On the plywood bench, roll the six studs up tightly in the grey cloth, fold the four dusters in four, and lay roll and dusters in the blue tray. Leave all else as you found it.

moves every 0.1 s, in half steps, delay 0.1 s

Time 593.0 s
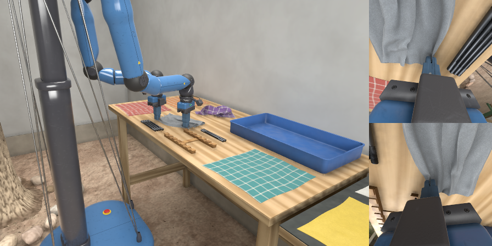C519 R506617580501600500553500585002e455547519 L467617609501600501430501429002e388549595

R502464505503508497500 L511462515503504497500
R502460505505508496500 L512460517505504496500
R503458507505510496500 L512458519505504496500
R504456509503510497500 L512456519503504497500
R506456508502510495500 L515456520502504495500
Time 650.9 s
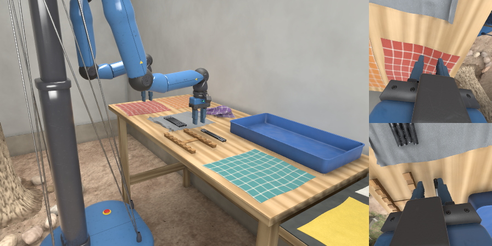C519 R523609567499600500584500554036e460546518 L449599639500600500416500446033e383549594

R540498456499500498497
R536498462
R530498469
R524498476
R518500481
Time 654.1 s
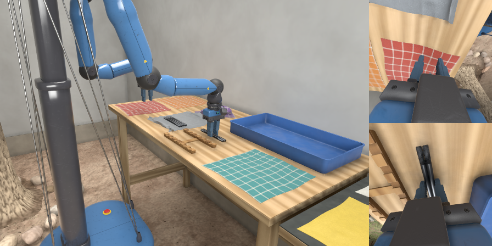C519 R538619551500600500584500554023e468545517 L449599639500600500416500446033e383549594

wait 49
R498496501
R498492501
R500488500
R500484500
R498480501
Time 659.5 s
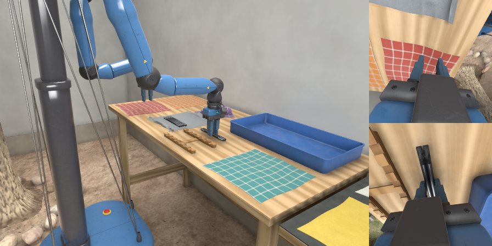C519 R538617552500600500584500554023e468545517 L449599639500600500416500446033e383549594

R497476503
R494472507
R493470510
R492476512
R491482515
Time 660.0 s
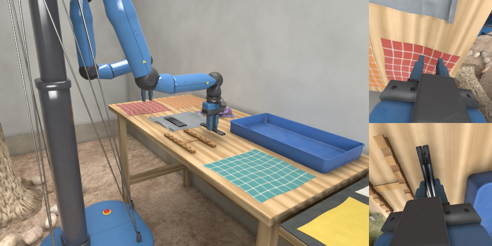C519 R537611553500600500584500554023e466545516 L449599639500600500416500446033e383549594

R488488518
R485494520
R478496525
R472496530
R467496534
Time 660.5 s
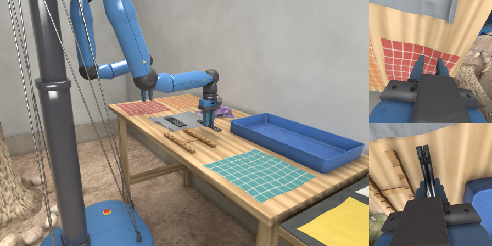C519 R533609559500600500584500554023e465545517 L449599639500600500416500446033e383549594

R464498538
R460498544
R457496547
R455496548
R453496547
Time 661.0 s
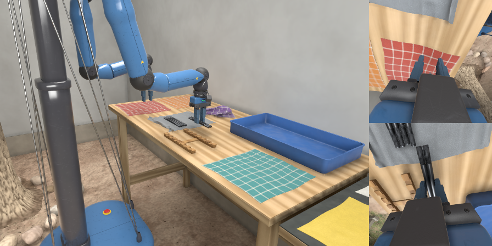C519 R522608571500600500584500554023e461546519 L449599639500600500416500446033e383549594

R451498548
R452498549
R454496549
R455496548
R455498546
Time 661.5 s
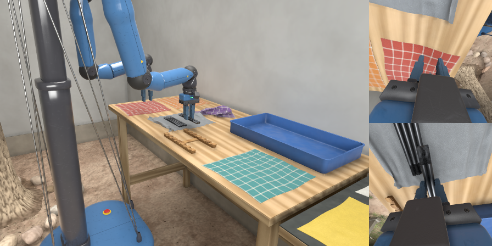C519 R509608584500600500584500554023e458546523 L449599639500600500416500446033e383549594

R456498543
R460496539
R465496535
R468498532
R473498527
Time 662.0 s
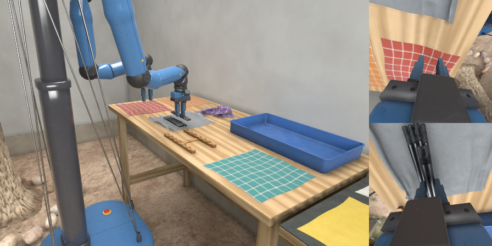C519 R498608595500600500584500554023e456545527 L449599639500600500416500446033e383549594

R481496521
R487498515
R491502508
R492504508
R494506507
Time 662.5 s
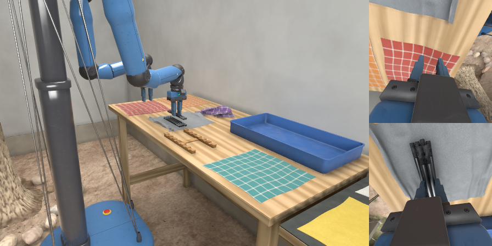C519 R493609600500600500584500554023e456545530 L449599639500600500416500446033e383549594

R495508504
R495512504
R495512504
R497510503
R498508501
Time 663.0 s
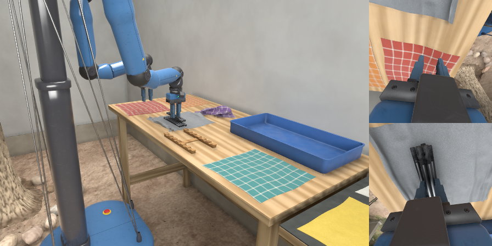C519 R492612602500600500584500554023e456544531 L449599639500600500416500446033e383549594

hold
hold
hold
R500498500
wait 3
R500500500
hold
